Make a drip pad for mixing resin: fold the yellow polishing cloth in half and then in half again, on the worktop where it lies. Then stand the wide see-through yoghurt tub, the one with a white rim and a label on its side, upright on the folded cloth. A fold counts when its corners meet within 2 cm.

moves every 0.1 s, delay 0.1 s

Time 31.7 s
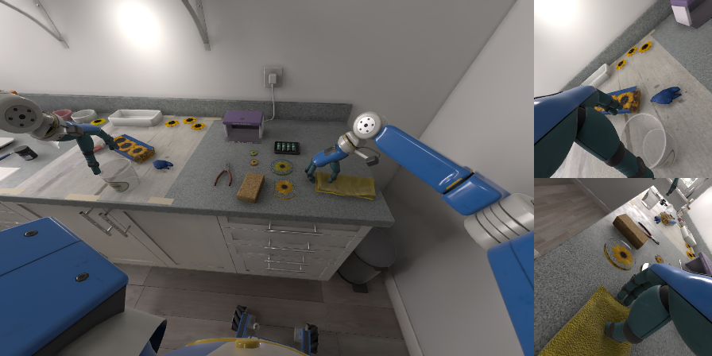C545 R546616361509600498402509518041t515519624i521575625m504575625e606574290 L377590358500600500518500402096t515512623i521394624m504394625e373524253 E512545

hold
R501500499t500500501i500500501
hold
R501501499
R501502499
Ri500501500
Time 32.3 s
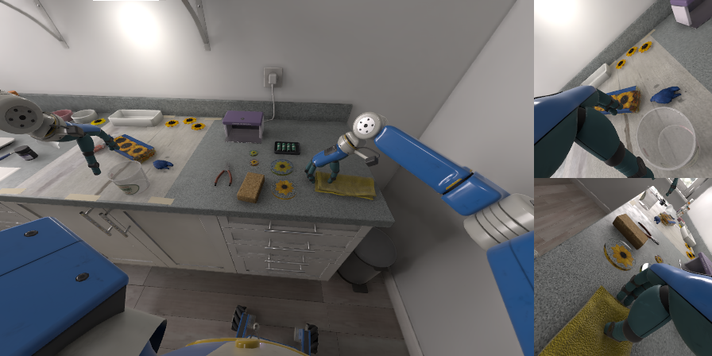C545 R546616362509600498402509518041t515518625i521574625m504575625e606574291 L377590358500600500518500402096t515512623i521394624m504394625e374524253 E512545

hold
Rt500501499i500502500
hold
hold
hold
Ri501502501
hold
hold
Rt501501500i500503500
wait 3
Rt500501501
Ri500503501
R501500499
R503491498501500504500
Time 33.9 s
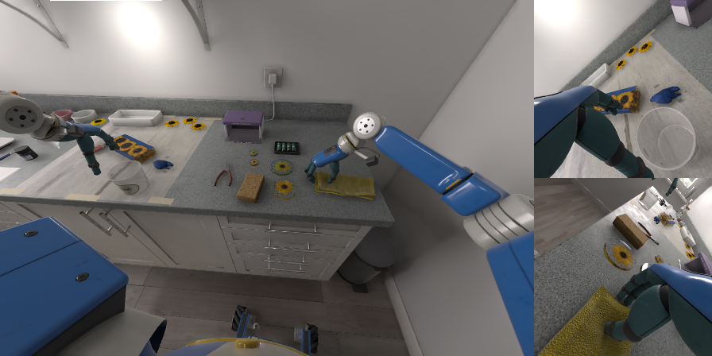C545 R546616362509600498402509518040t515519625i521574625m504575625e606574291 L377590358500600500518500402096t515512623i521394624m504394625e373524253 E512545

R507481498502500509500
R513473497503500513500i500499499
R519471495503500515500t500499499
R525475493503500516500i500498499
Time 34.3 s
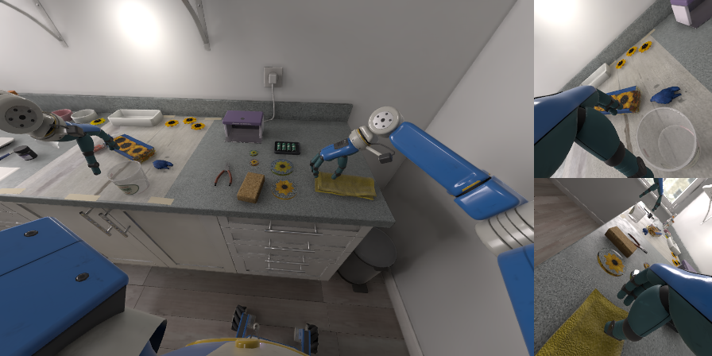C545 R549608361495600501402495518041t515520625i521576626m504575625e610574287 L377590358500600500518500402096t515512623i521394624m504394625e374524252 E512545

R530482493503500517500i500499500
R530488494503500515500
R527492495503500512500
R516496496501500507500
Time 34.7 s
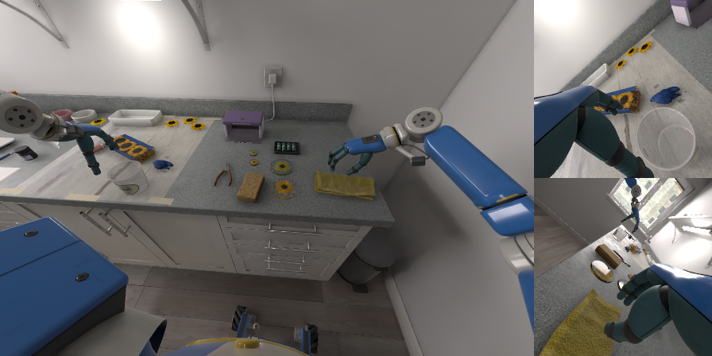C545 R560601359472596506406472517041t515519624i521575625m504575625e615578279 L377590358500600500518500402096t515512623i521394624m504394625e373524252 E512545

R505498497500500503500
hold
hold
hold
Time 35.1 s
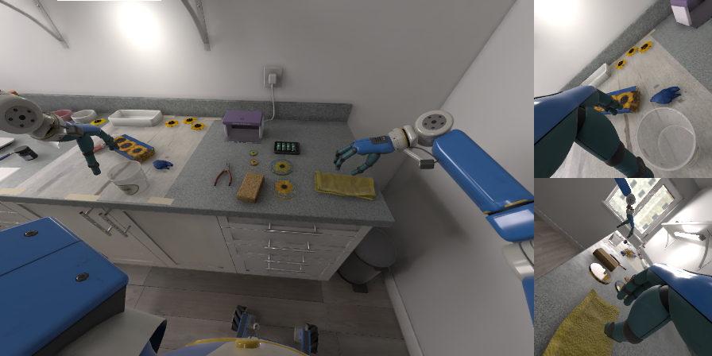C545 R562601358468594506407467517041t515519624i521575625m504575625e617580277 L377590358500600500518500402096t515512623i521394624m504394625e373524253 E512545

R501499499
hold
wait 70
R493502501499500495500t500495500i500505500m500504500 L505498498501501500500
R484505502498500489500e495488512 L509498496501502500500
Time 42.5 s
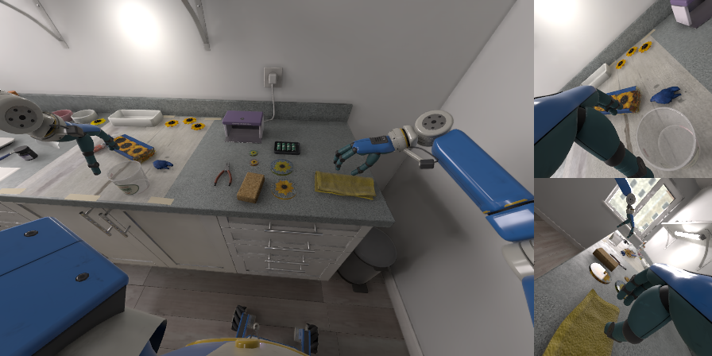C545 R563601358468595506407467517041t515519624i521575625m504575625e617580277 L377590358500600500518500402096t515512623i521394624m504394625e373524253 E512545

R479506503498499486500i500504500m500504500 L511499495500502500500
R479506503498500485500 L512499495500502500500
R478507503497500485500 L513498495500503500500
R479507503497500485500 L514498495500503500500
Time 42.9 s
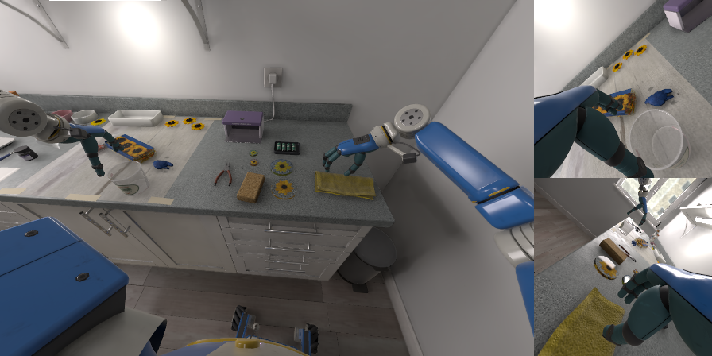C545 R555604360486599503403486518050t515514624i521579625m504579625e614575283 L381590357500600500515500401096t515512623i521394624m504394625e373524251 E512545

R480507502498500486500 L513498495500503500500
R483506502498500488500 L510498495
R489503501499500492500 L506498497
L503498498
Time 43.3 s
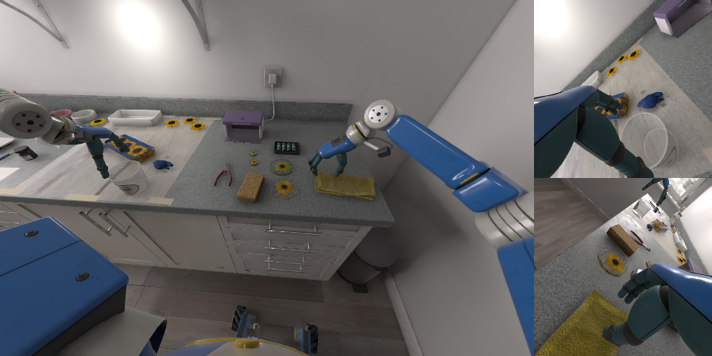C545 R547608361507600499402507518050t515514624i521579625m504579625e607571290 L386590355500600500511500401096t515512623i521394624m504394625e374523250 E512545

hold
hold
hold
hold
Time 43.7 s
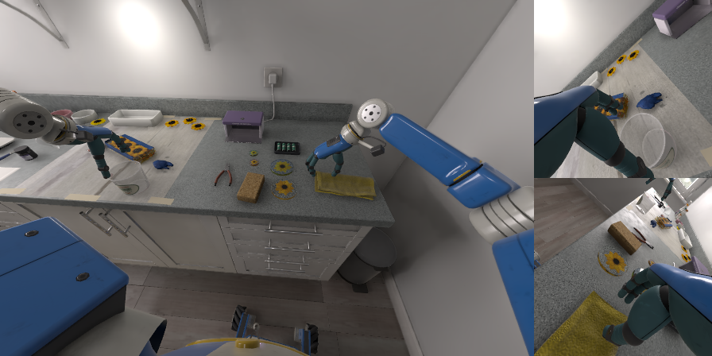C545 R547608362510600499402510518050t515514624i521579625m504579625e606570291 L387590355500600500511500401096t515512623i521394624m504394625e374523250 E512545

R500506499t500504500i500498500m500499500
R500513499t501517498i500490499m500495499
R501516498t500507500i500496500m500498500
R501515499t501519497i500487498m500492499
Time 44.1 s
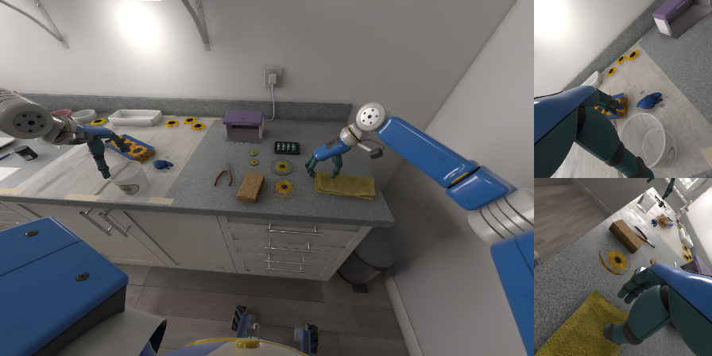C545 R546611362510600498402510518044t515518624i521577625m504578625e606572291 L387590355500600500511500401096t515512623i521394624m504394625e374523250 E512545

R500512499t500494501i500502500m500499500
R500508498
Ri500506501m500502501
Rt499493501
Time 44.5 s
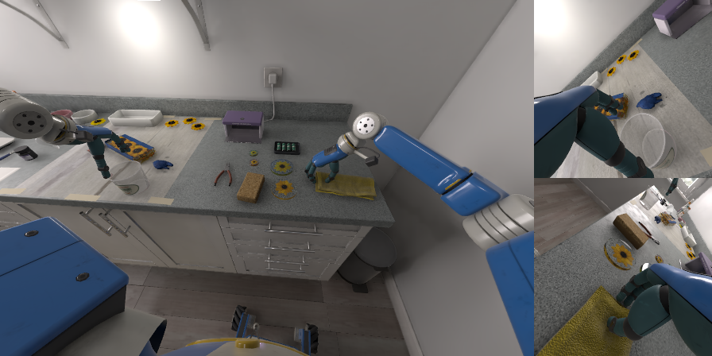C545 R546616361509600499402509518033t516524624i521571624m504574625e606574290 L387590355500600500511500401096t515512623i521394624m504394625e374523250 E512545

Rt499495501i500503501
Ri500503501
Rt500497500
Ri500504501
Rt500505500i500497501m500495500
Ri500495500
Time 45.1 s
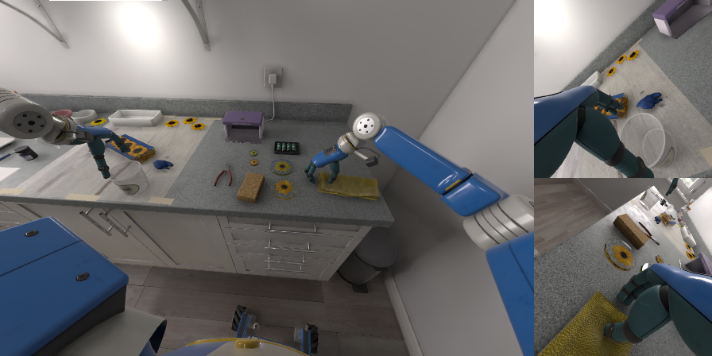C545 R546616362509600499402509518042t515517625i521573625m504575625e606574290 L387590355500600500511500401096t515512623i521394624m504394625e374523251 E512545

Rt500506500i500494500m500495500
Rt500506500i500493500m500495500
R502502499t500506500i500494500m500495500
Rt500506500i500494500m500495500
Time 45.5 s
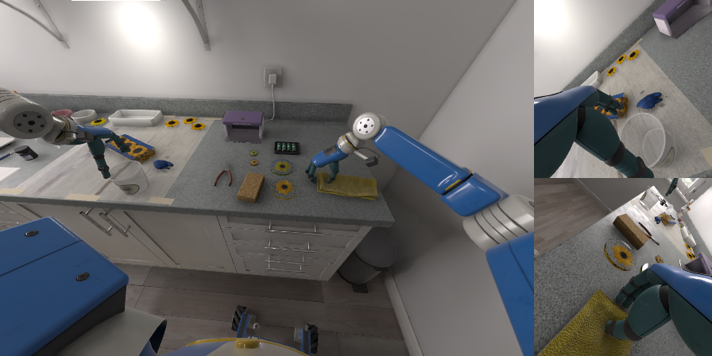C545 R546616362509600499402509518032t515522625i521568626m504569625e606574290 L387590355500600500511500401096t515512623i521394624m504394625e374523251 E512545

Rt500506500i500493500m500495500
Rt500507500i500493500m500495500
Rt500507500i500493500m500495500
Rt501508499i500492499m500495500
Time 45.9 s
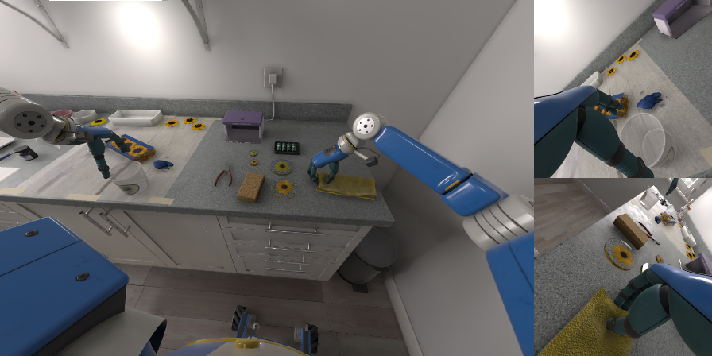C545 R546616362509600499402510518021t515526625i521561626m504563625e606574290 L387590355500600500511500401096t515512623i521394624m504394625e374523251 E512545

Rt501503499i500492499m500494500
Ri500493499m500494500
Ri500494499m500494499
Ri500494499m500494500
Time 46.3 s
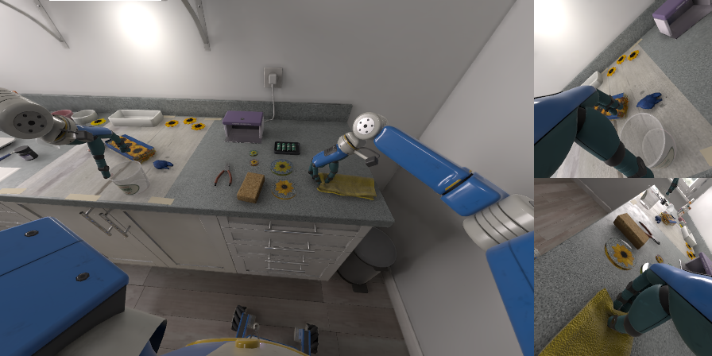C545 R547616362510600499402510518011t515528625i521553626m504557626e606574291 L387590355500600500511500401096t515512623i521394624m504394625e374523251 E512545

Ri500495499m500494500
Rm500495500
Rt500504499i500499499m500498499
Rt502519495i498490496m501494497
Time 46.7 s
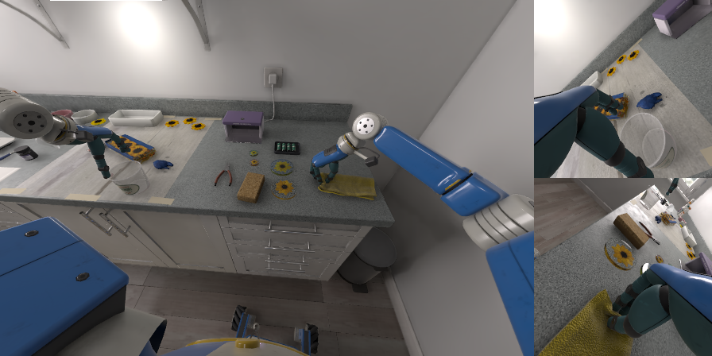C545 R546616362510600499402510518007t515528625i522549625m504551626e606574290 L387590355500600500511500401096t515512623i521394624m504394625e374523251 E512545

Rt504533488i497481491m501490494
Rt505542480i497476486m501487492
hold
Ri497476485m501488493
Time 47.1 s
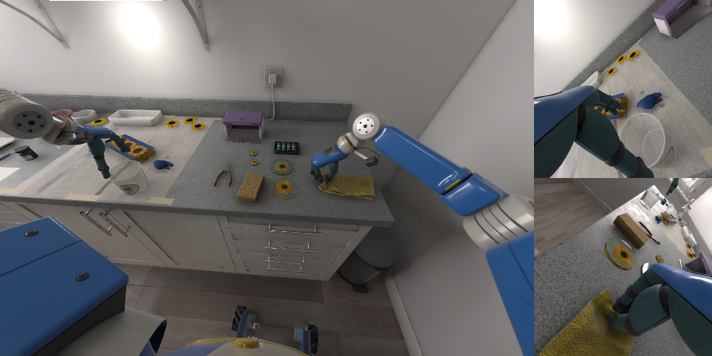C545 R547616362510600499402510518000t515532624i521546624m504548624e606574290 L387590355500600500511500401096t515512623i521394624m504394625e374523251 E512545

Ri496475485
Rt505539481
hold
R501499499500500501500m502488493
R503491499501500505500
